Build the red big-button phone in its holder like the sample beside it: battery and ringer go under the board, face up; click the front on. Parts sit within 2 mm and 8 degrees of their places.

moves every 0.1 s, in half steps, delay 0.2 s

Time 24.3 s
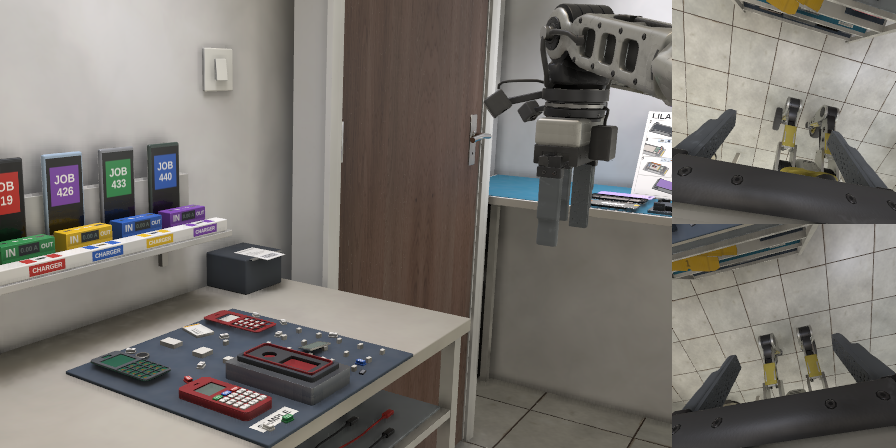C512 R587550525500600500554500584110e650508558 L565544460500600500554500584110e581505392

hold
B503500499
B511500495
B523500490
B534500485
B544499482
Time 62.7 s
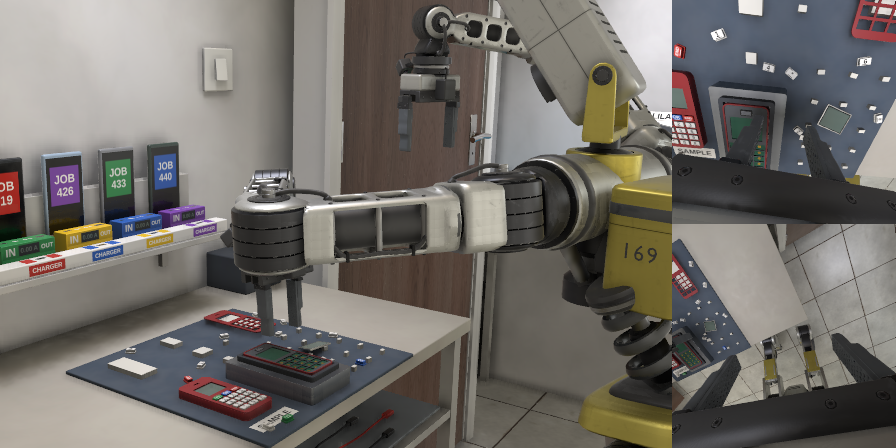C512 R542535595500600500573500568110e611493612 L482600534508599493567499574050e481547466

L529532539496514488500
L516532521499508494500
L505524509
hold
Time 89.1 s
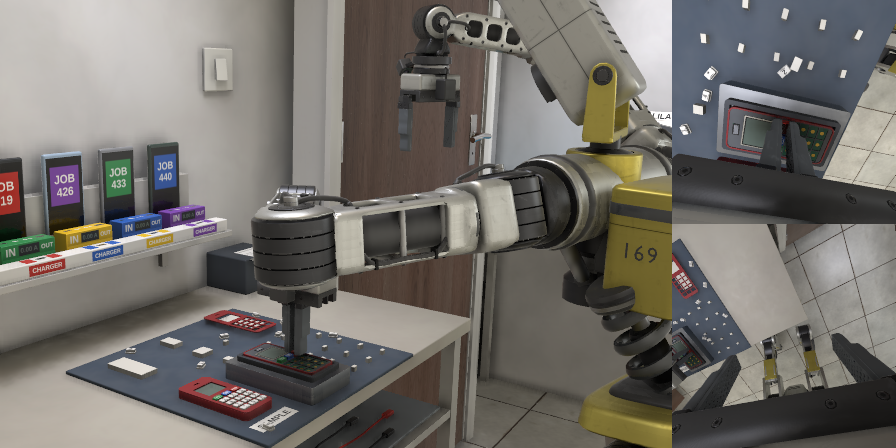C512 R542535595500600500573500569110e611493612 L487604519500600500583500445007e490546447

L502496499
hold
L498500501
L498502501
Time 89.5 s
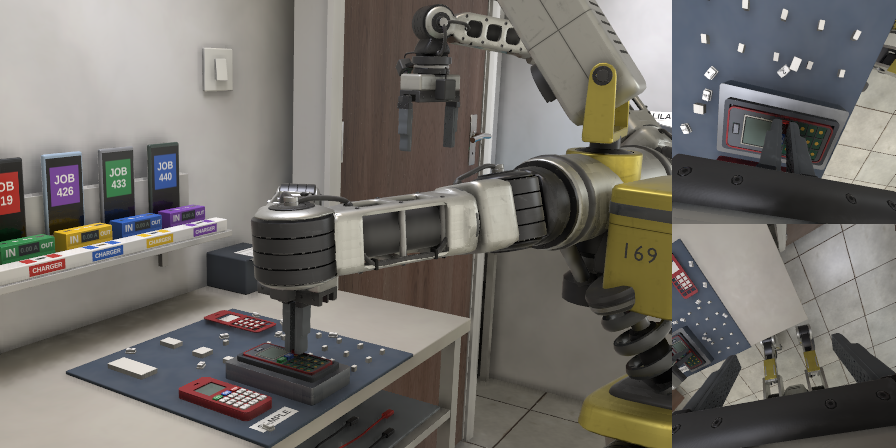C512 R542535595500600500573500568110e611493612 L487603519500600500583500445007e490546446

hold
L500504500
L500506500
hold
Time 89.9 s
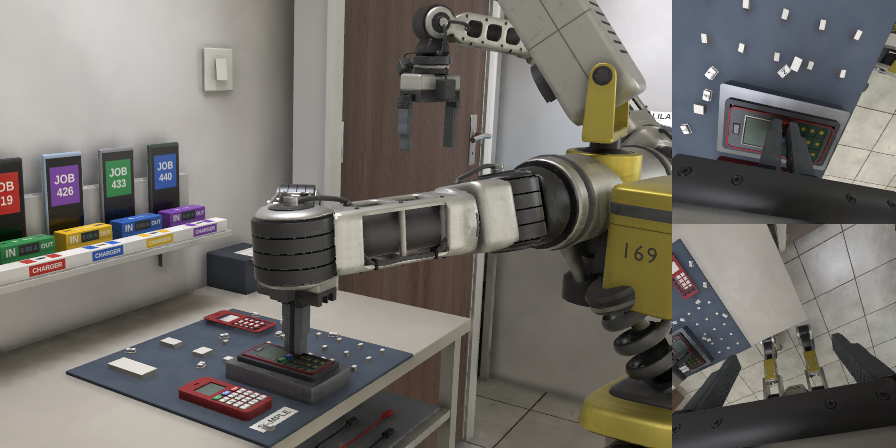C512 R542535595500600500573500568110e611493612 L487603519500600500583500445007e490546447

hold
L500498500
L500496500
L503494501
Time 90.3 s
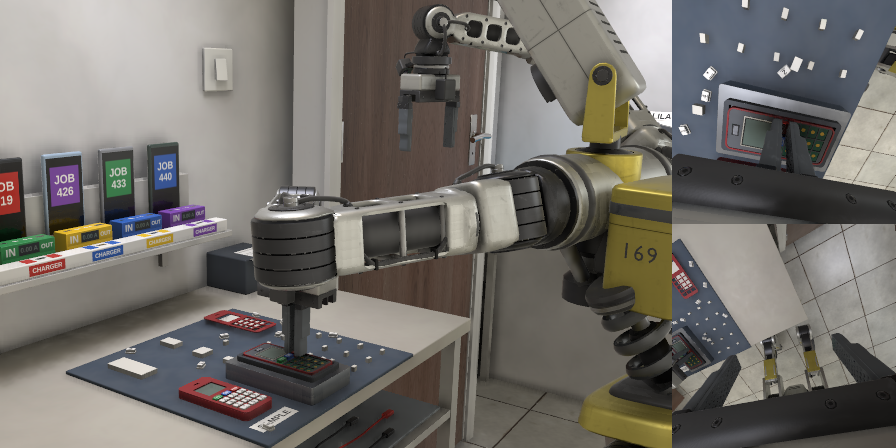C512 R542535595500600500573500569110e611493612 L487604519500600500583500445007e490546447

hold
hold
L497500499
L497502499
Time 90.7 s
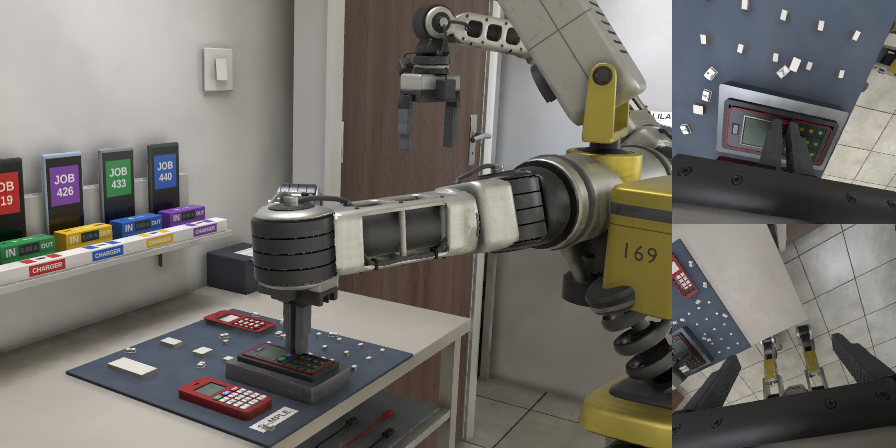C512 R542535595500600500573500568110e611493612 L487603519500600500583500445007e490546447

L498504501
L500504500
L500504500
hold
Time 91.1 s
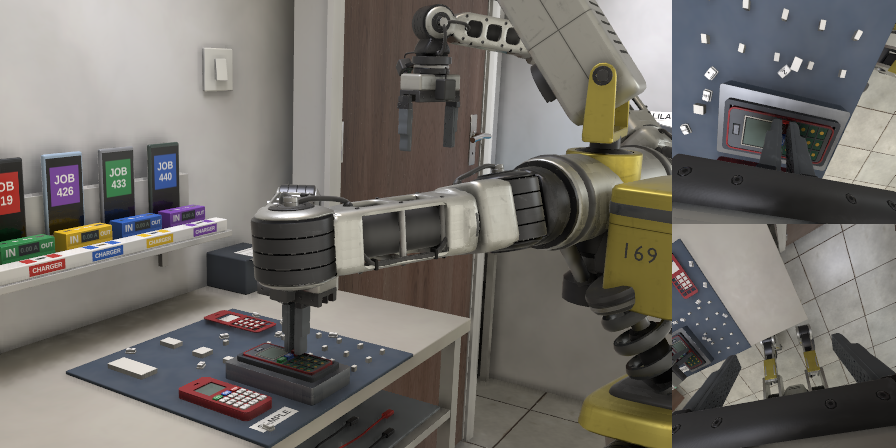C512 R542535595500600500573500568110e611493612 L487604519500600500583500445007e490546447

hold
L500500500
L500496500
L498494501
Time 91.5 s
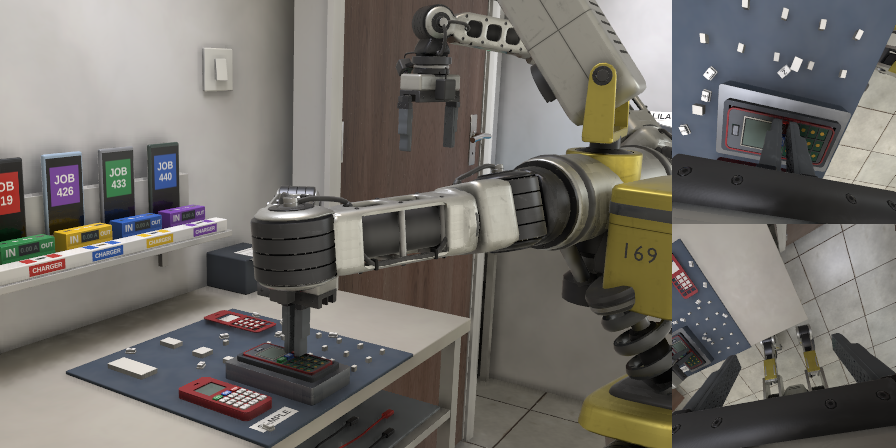C512 R542535595500600500573500569110e611493612 L487604519500600500583500445007e490546447

L498494501
L500498500
L502502499
hold
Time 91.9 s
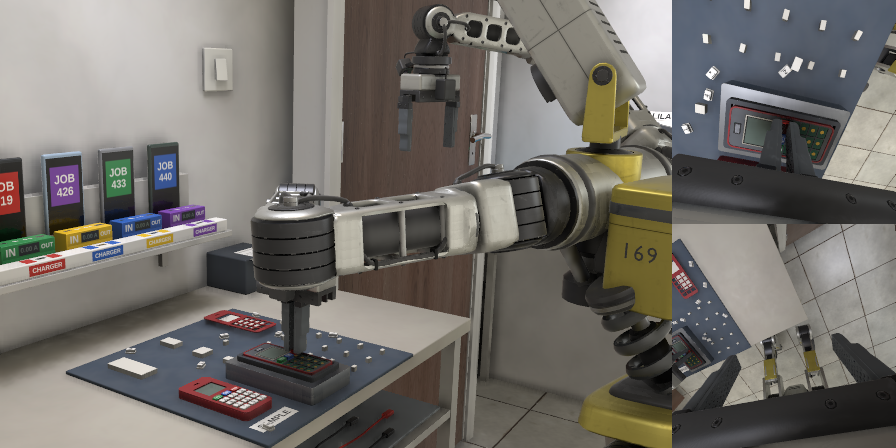C512 R542535595500600500573500568110e611493612 L487603519500600500583500445007e490546447

L500502500
L500504500
L500506500
hold
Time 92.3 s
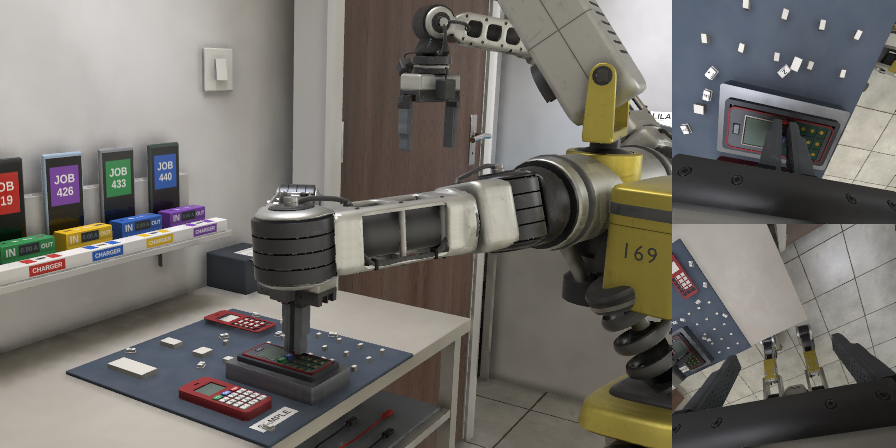C512 R542535595500600500573500568110e611493612 L487603519500600500583500445007e490546447

hold
L500500500500500500504
hold
hold
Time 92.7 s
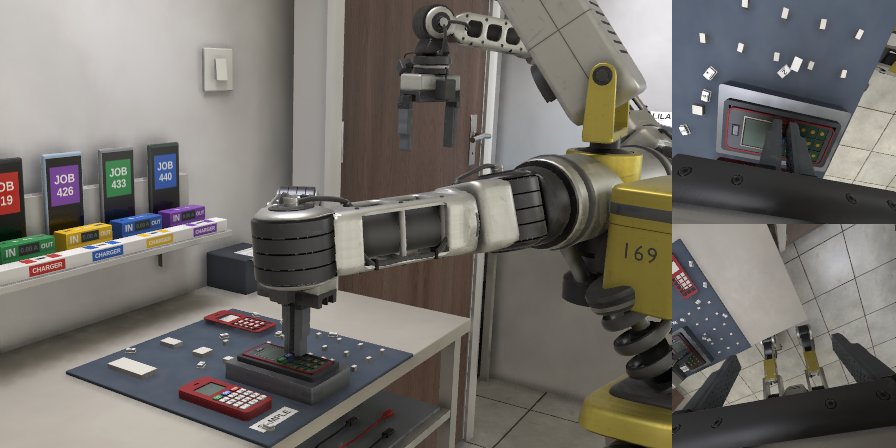C512 R542535595500600500573500568110e611493612 L487604519500600500583500445007e490546447

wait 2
L500494500
L498486501500504500500e496490502
L484480504500516500500
L467480506500530500510
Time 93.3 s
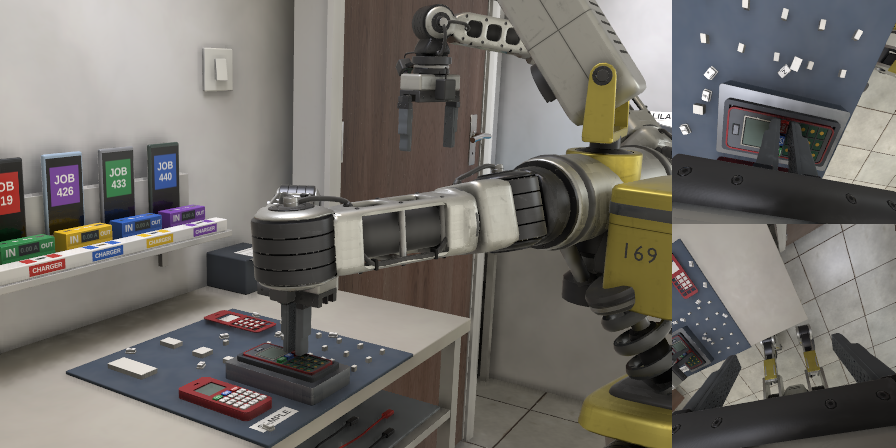C512 R542535595500600500573500568110e611493612 L487603519500600500583500445011e490546447

L451486510499546498500
L437492513500560500500
L427498516500568500500
L422504514500574500500
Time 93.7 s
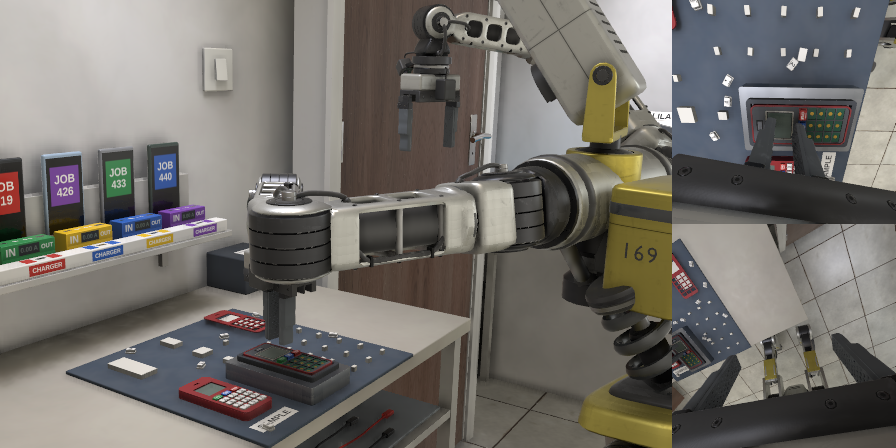C512 R542535595500600500573500569110e611493612 L479600520500600500566500425021e489544448

L418510516501578502500
L420518515501576502500
L431526514501566502500
L445530511501554502500
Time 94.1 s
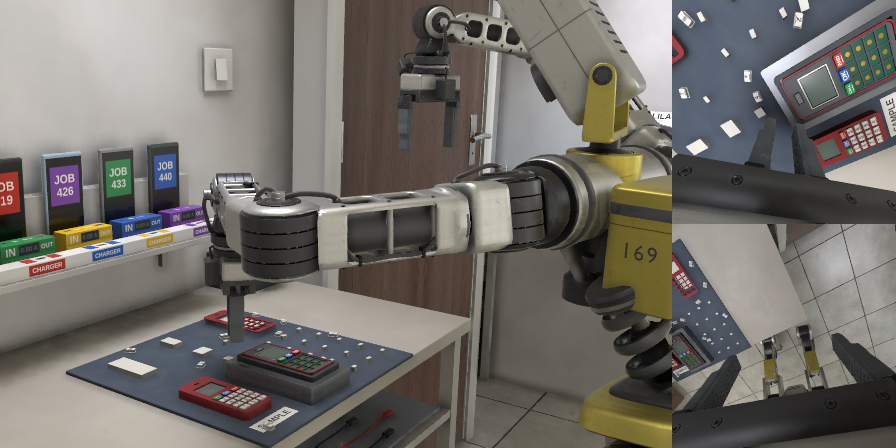C512 R542535595500600500573500569110e611493612 L462601524501600500517500401021e485546454

L463532508501536502500
L480532504501520502500e494502514
L491520500
L498506501500502500500
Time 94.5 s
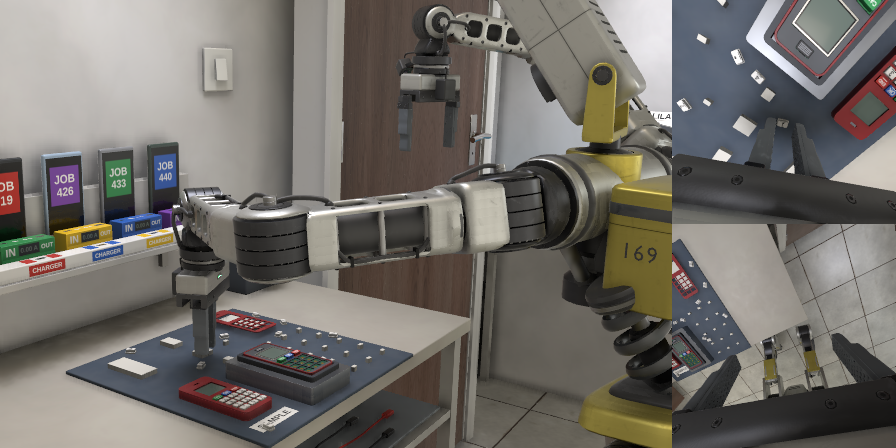C512 R542535595500600500573500568110e611493612 L452607526500600500483500401021e483548461

hold
L500500500
hold
L500506500
L501512502
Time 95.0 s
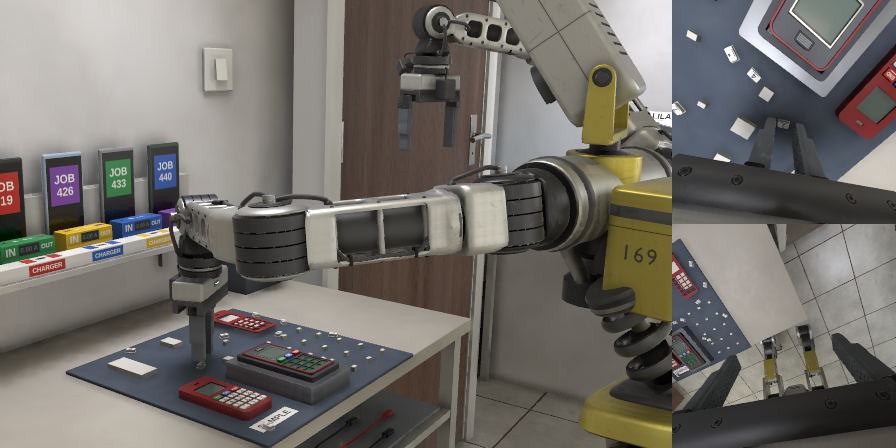C512 R542535595500600500573500569110e611493611 L451609526500600500481500402021e483548462

L501514502
L500512500
L500510500
L500506500
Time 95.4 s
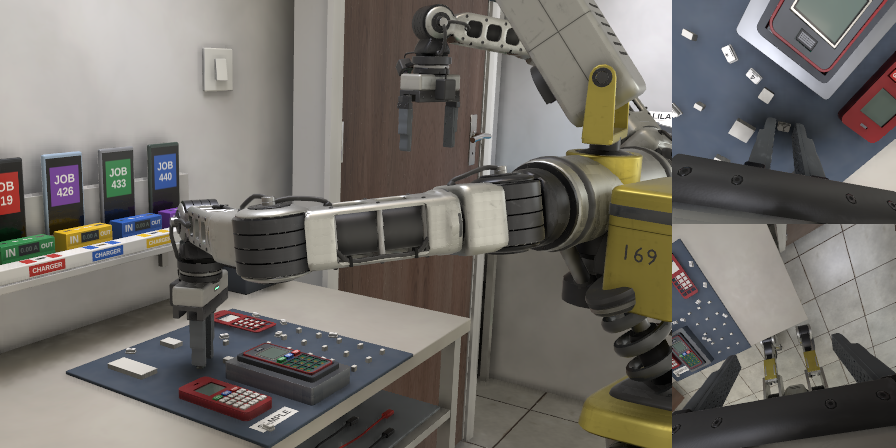C512 R542535595500600500573500569110e611493611 L451611526500600500481500402021e483548462

hold
hold
L500500500500500500490
hold
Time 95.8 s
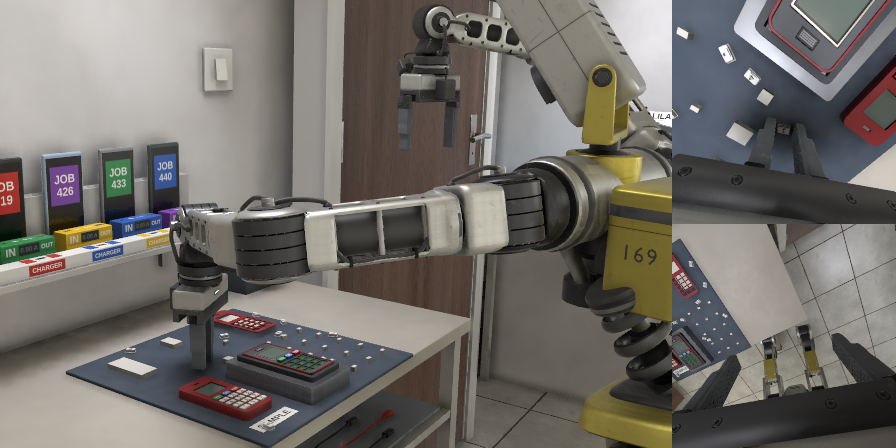C512 R542535595500600500573500569110e611493611 L451612526500600500481500402021e483549462

hold
hold
L500496500
L500490500
L504480498
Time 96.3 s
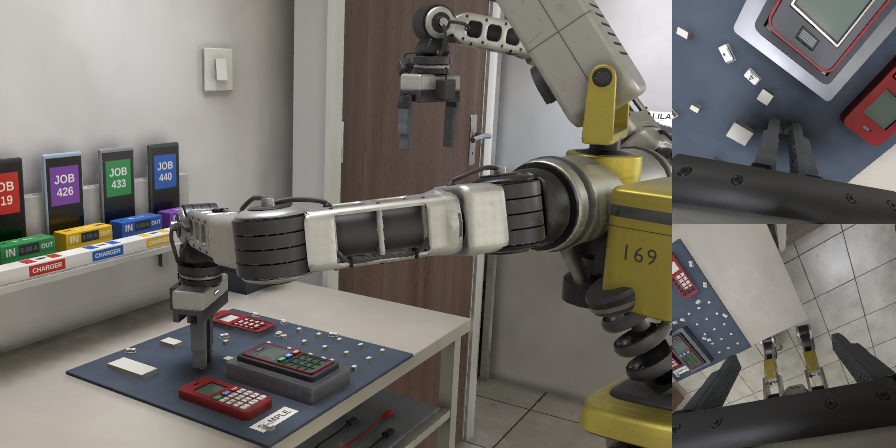C512 R542535595500600500573500568110e611493611 L451612526500600500481500402013e483549462

L507470496500502500500
L520462491500506500500
L540458481500512500500
L561462470500520500500
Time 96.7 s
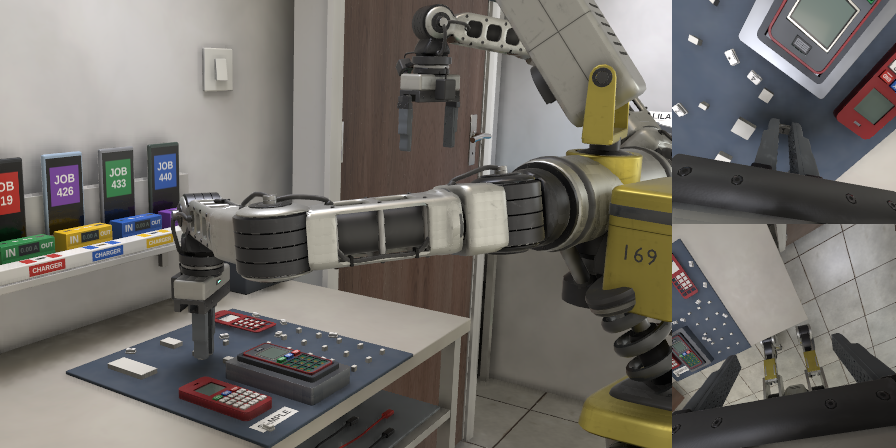C512 R542535595500600500573500568110e611493611 L452607526500600500480500402013e483548461

L577470462500526500500
L586480457500530500500
L589490455500530500500
L583500461499526498500
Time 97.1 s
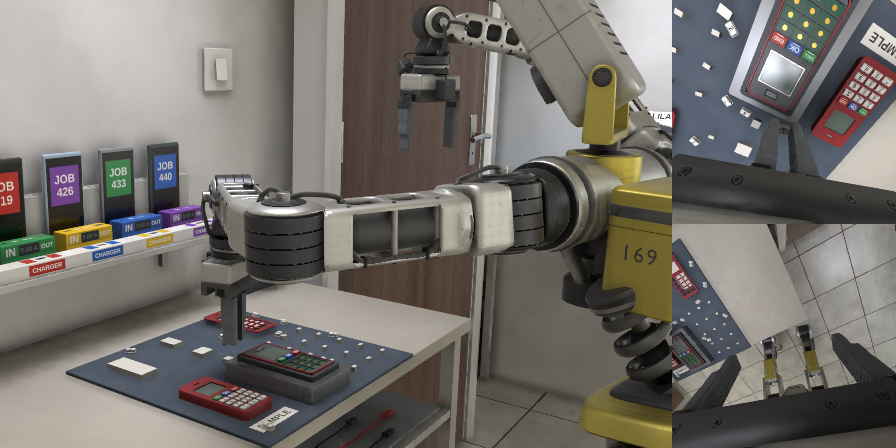C512 R542535595500600500573500568110e611493611 L466600519500600500464500407013e487545451

L569508468499522498500
L550512476499518498500
L532514483499512498500
L516512492
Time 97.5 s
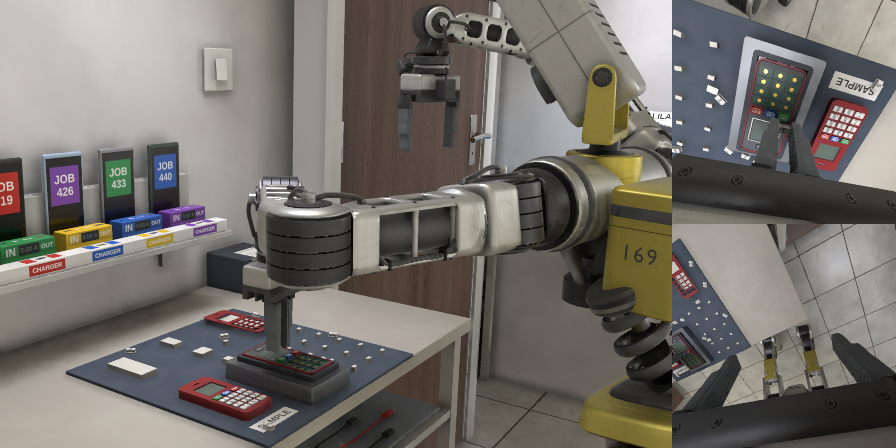C512 R542535595500600500573500568110e611493611 L482600511499600500448500415013e494544440

L505506497
hold
hold
L499502503
L500506504
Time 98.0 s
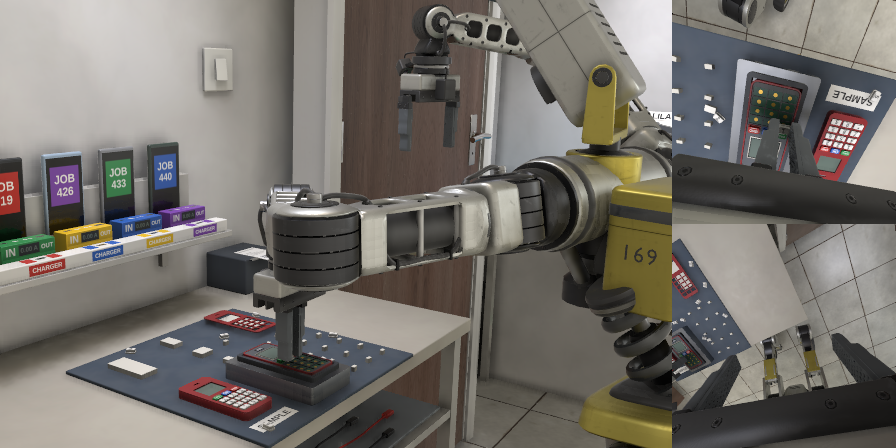C512 R542535595500600500573500569110e611493611 L485602509500600500445500417013e496543438

L499508503
L499506498
L501504497
L501504497
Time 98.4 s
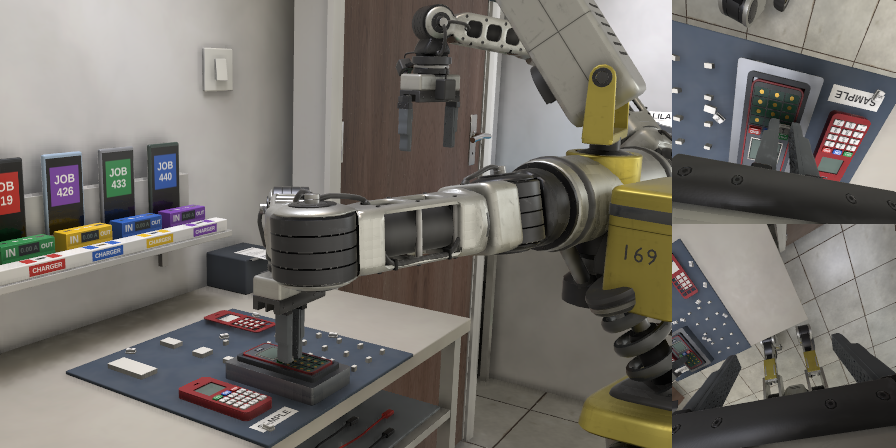C512 R542535595500600500573500569110e611493611 L485603510500600500445500417013e495543439

L500504500
L500504500
hold
hold
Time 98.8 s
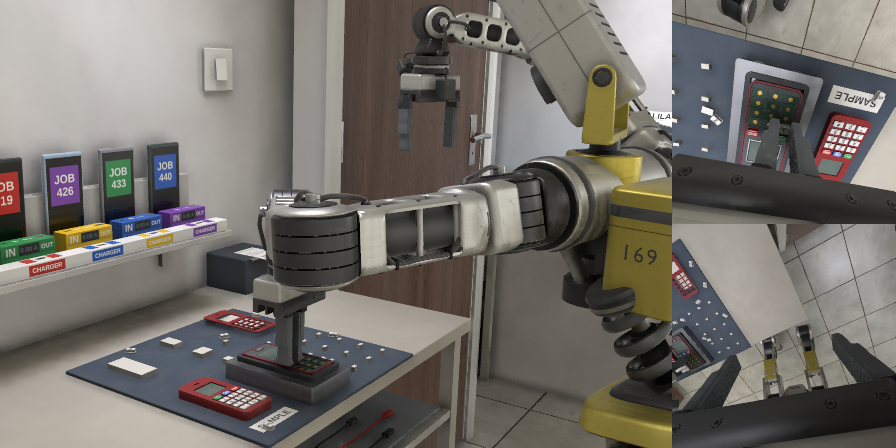C512 R542535595500600500573500568110e611493611 L485604510500600500445500417013e495543438

hold
L500500500500500500504
hold
L500496500
L500490500
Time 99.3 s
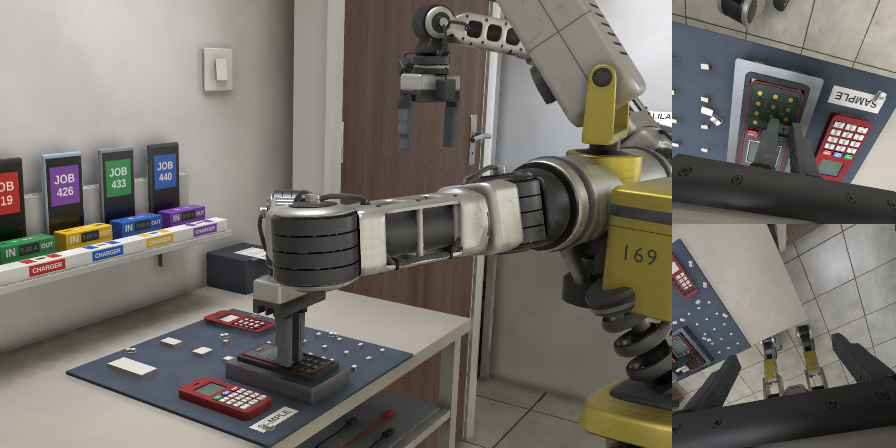C512 R542535595500600500573500568110e611493611 L485604509500600500445500417014e495543438

L496484509500494500500
L484478525500486500500
L471480544500472500500
L459486564500458500500e457504564
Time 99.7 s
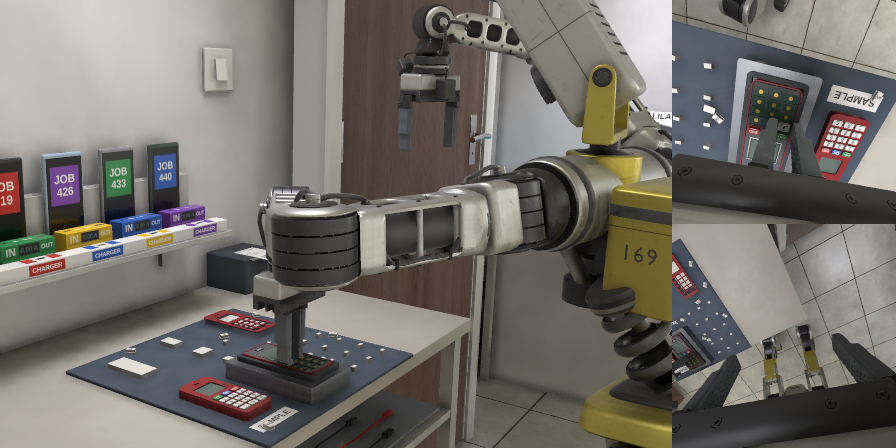C512 R542535595500600500573500568110e611493611 L485602510500600500446500416017e495543439

L451490578500450500500
L445496588500444500500
L442502592500442500500
L442506592501442502500
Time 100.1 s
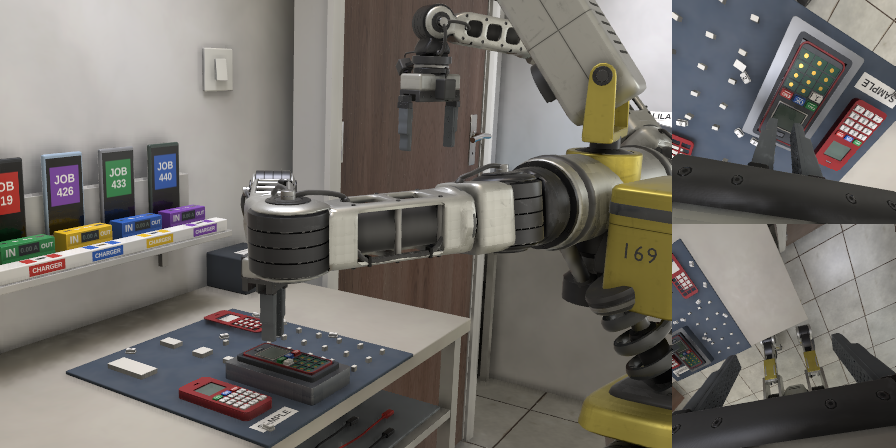C512 R542535595500600500573500569110e611493611 L477599523500600500471500404017e487544451

L442512592501440502500
L442518592501440502500e483506601
L448526582501448502500
L458532565501458502500
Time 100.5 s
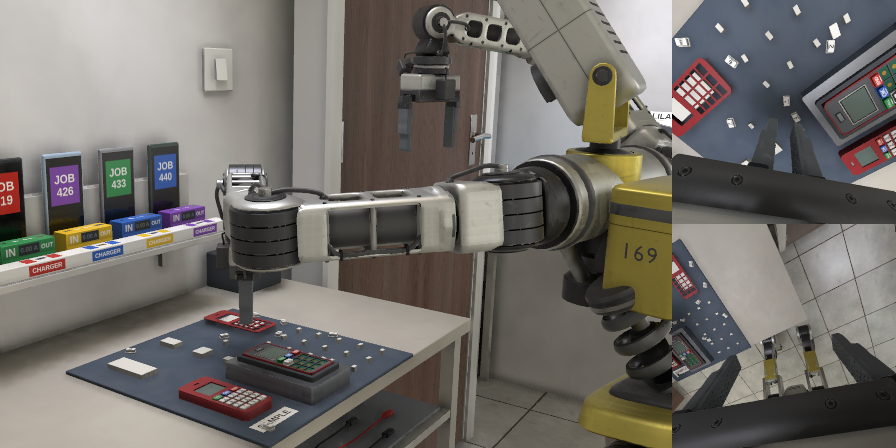C512 R542535595500600500573500568110e611493611 L465600542501600500515500401017e480547472

L470534545501470502500
L482532525501484502500
L491524509501492502500
L496512502
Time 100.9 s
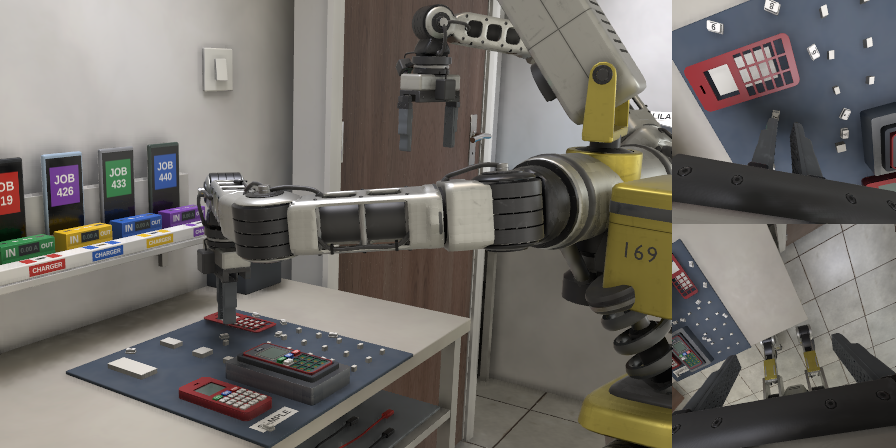C512 R542535595500600500573500568110e611492612 L456606557501600500546500411017e479550489

L498502501500500500500
L500500500
hold
L500504500
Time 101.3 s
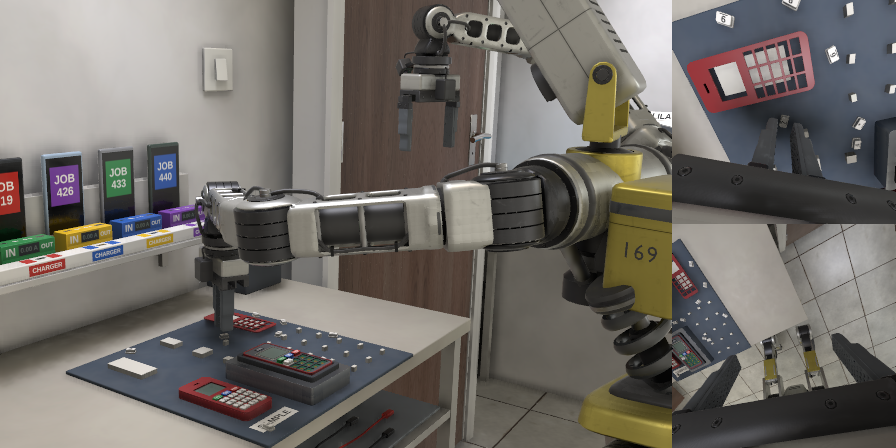C512 R542535595500600500573500568110e611492612 L455609558500600500549500413017e480551491

L500510500500498500500
L501514502
L503514501500498500500
L502510499
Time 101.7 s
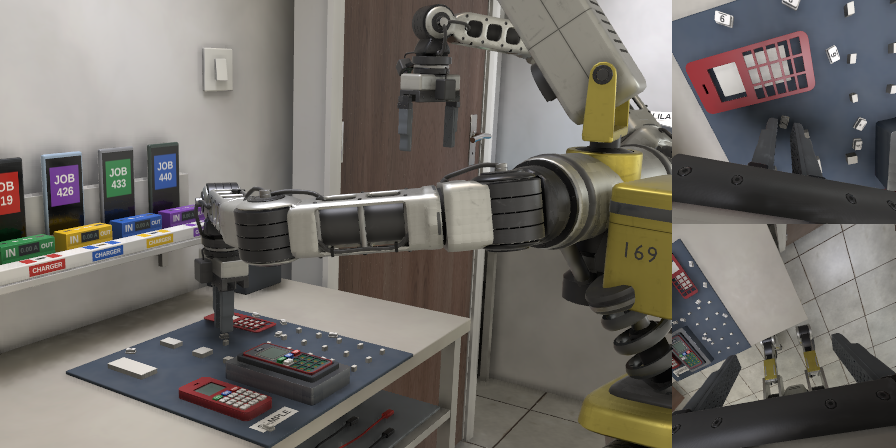C512 R542535595500600500573500568110e611492612 L455610558500600500549500413017e480551491

L500508500
hold
hold
L500500500500500500491
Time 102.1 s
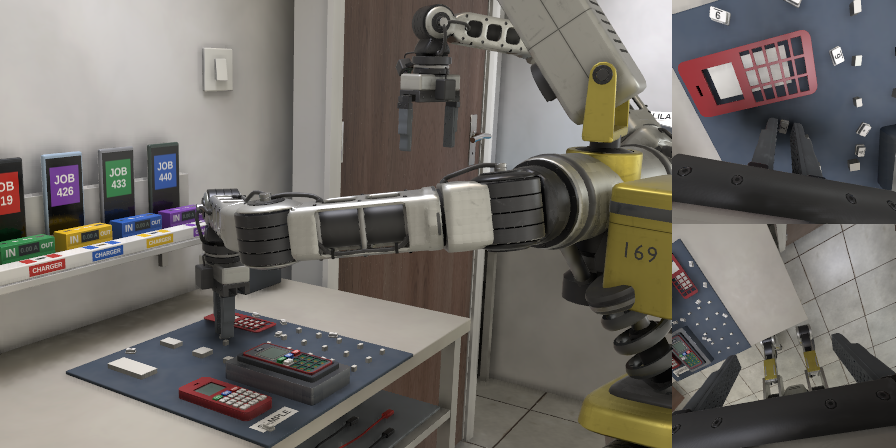C512 R542535595500600500573500568110e611492612 L455612559500600500550500413017e480552491

hold
hold
L500500500500500500497
hold
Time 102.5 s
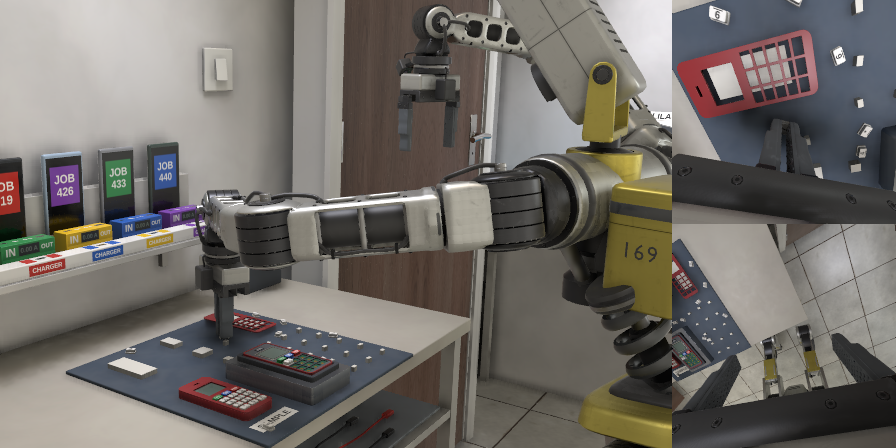C512 R542535595500600500573500568110e611492612 L455613559500600500550500413008e480552491

hold
L500496500
L500490500
L503478496
L508464489500498500500
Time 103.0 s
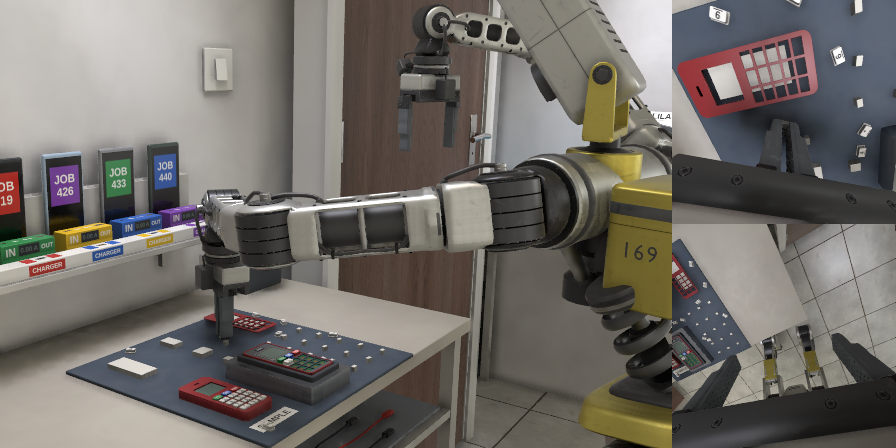C512 R542535595500600500573500568110e611492612 L455612559500600500550500413007e480552491

L519456472500492500500
L534456448500486500500
L548460425500482500500e502478413
L561468406500478500500
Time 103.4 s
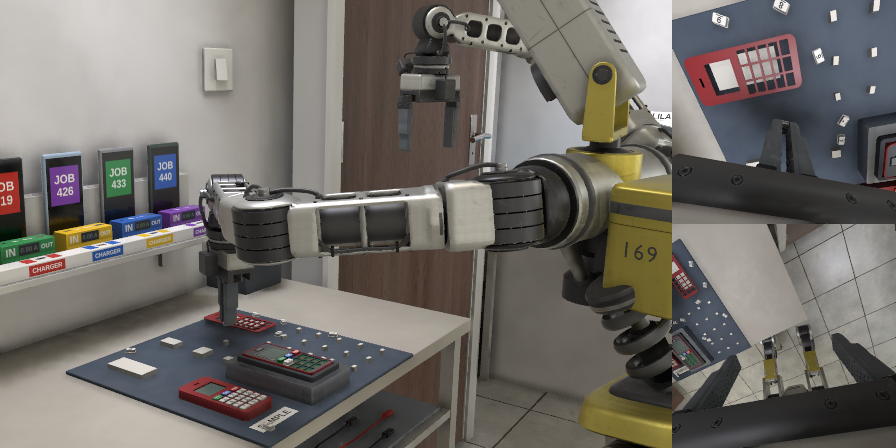C512 R542535595500600500573500568110e611492612 L458604554500600500553500415007e479550487

L570478397499474498500
L573486394499472498500
L573494394499472498500
L573502394499472498500
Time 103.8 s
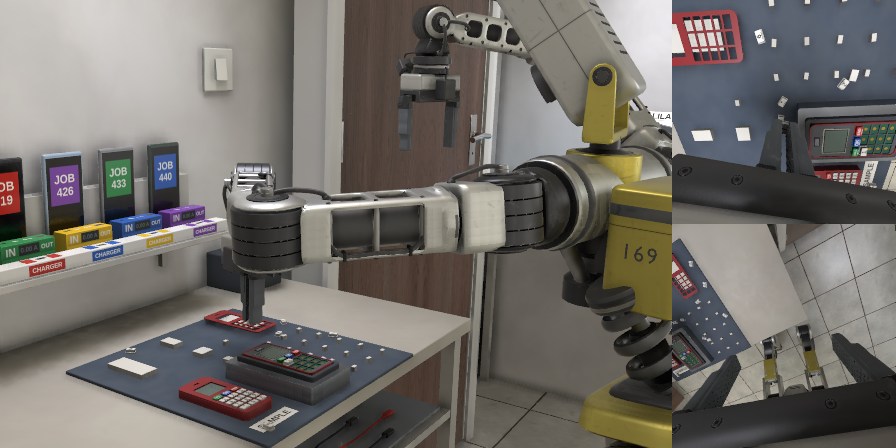C512 R542535595500600500573500569110e611493611 L471598535499600501567501426007e481546466

L565510405499476498500
L554516422499480498500
L538520444499486498500
L524522465499490498500
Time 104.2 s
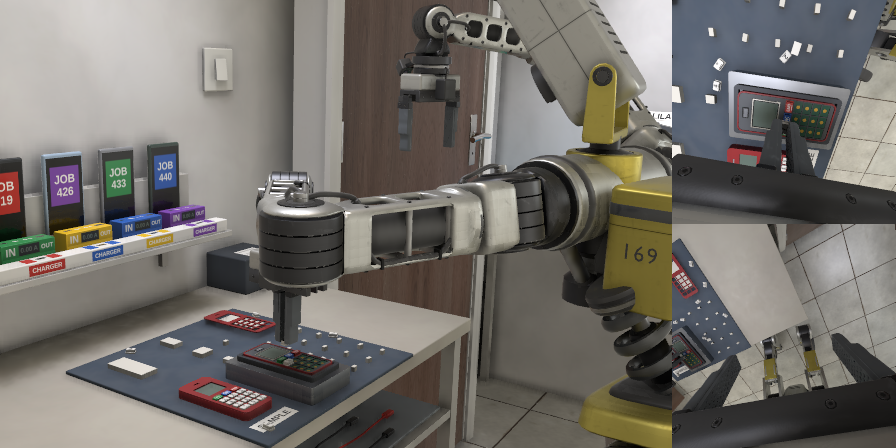C512 R542535595500600500573500569110e611493611 L485599513499600500580501439007e492544443

L513518482
hold
hold
hold
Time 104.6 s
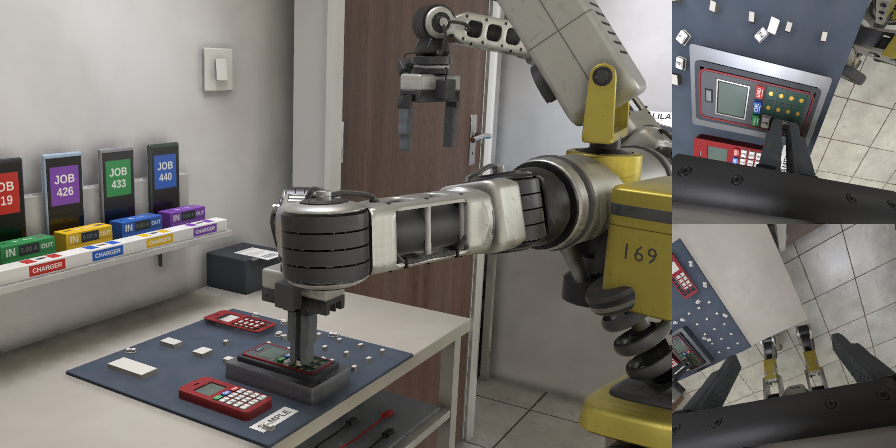C512 R542535595500600500573500568110e611493611 L490602507500600500583500445007e498542435

hold
L501502502
L500504500
L499504498
L499504498
hold
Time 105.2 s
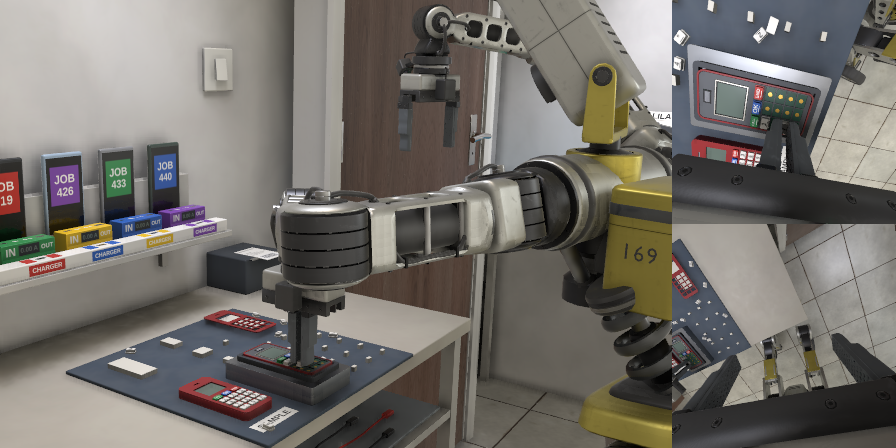C512 R542535595500600500573500568110e611493611 L490603507500600500583500444007e498542435

L500504500
hold
L500502500
hold
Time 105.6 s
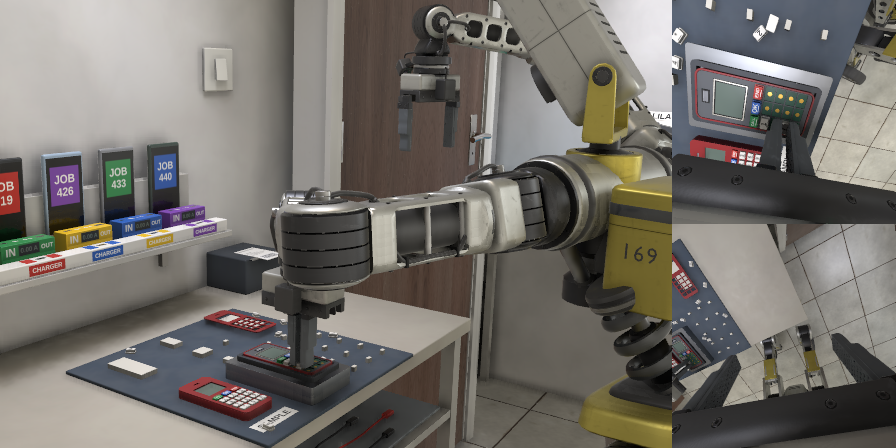C512 R542535595500600500573500568110e611493611 L490603507500600500583500444007e498542435

hold
L500500500500500500504
hold
hold
hold
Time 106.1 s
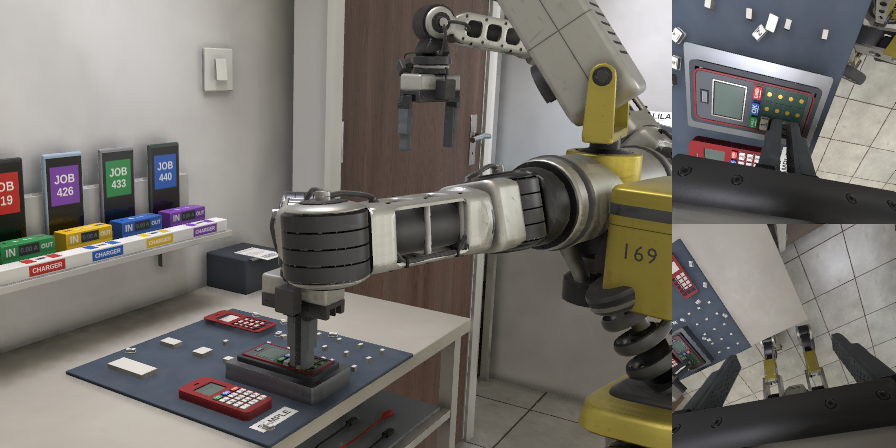C512 R542535595500600500573500568110e611493611 L490604507500600500583500444011e498542435

L500496500
L500490500
L498476501
L497456504
L490438512500502500500
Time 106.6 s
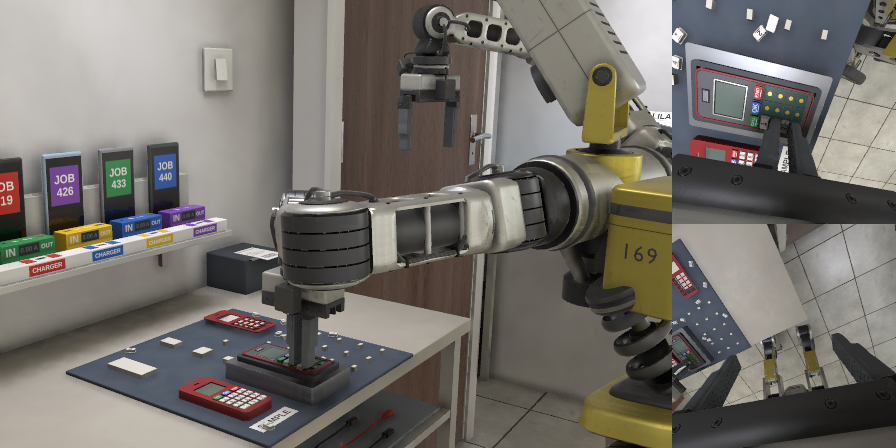C512 R542535595500600500573500569110e611493611 L490603507500600500583500444011e498542435

L478424523500504500500
L461424541500506500500
L442438562500510500500e446502574
Re501500502 L431472575499512498500e447500584
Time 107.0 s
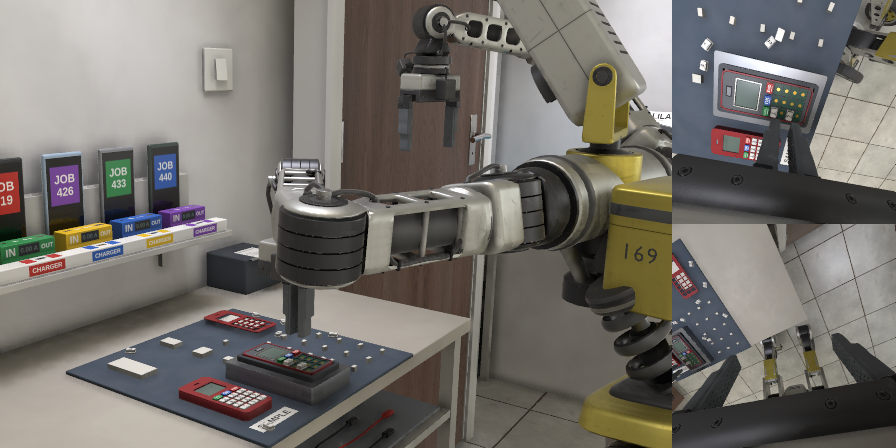C512 R542535595500600500573500568110e611493611 L487590509500600500582500443011e496542438

L426512578500512500500e455504582
L431550570501512502500e468510571
L445582558501510502500e479520554
L461594538501506502500
